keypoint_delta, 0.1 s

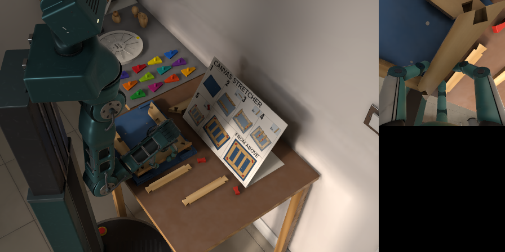R -104 1401 1019, 1 100 0, 57 -1 -82, 48, tips 0 -37 152, 26 15 151, -25 14 151. Base. Camera 1457, 0 76 64, 100 0 0

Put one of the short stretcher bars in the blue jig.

R507503502495499485478501511t500512497i500493499m502493498 B500500500
